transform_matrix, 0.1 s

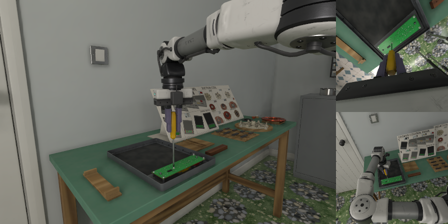R 722 63 159, 0 -1 -100, -79 -61 1, 19. Base. Camera 529 595 299, 36 -92 -16, -93 -37 -2
matrix: 0.613 -0.790 -0.003 0.722 -0.790 -0.613 -0.006 0.063 0.003 0.005 -1.000 0.159; gripper: 0.019
base: 0.000 0.000 0.000

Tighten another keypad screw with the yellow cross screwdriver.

matrix: 0.101 -0.995 -0.005 0.725 -0.995 -0.101 -0.004 0.064 0.003 0.006 -1.000 0.156; gripper: 0.009
